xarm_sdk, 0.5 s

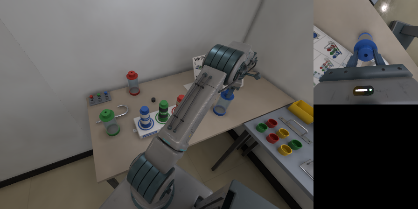R 14 -641 1019, -1 1 -100, -34 94 1, 45. Base. Head -52 49. Camera -29 88 1610, 40 -52 -75, -79 -61 0
arm.set_servo_cartesian([13.8, -641.1, 1019.0, 179.3, -0.1, -160.2])
arm.set_gripper_position(349)
base.move(0.0, 0.0, 0.0)
head.move(-52.1, 49.0)

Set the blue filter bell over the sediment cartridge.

arm.set_servo_cartesian([14.0, -641.7, 1053.4, 179.3, -0.1, -160.2])
arm.set_gripper_position(271)
head.move(-52.0, 49.0)
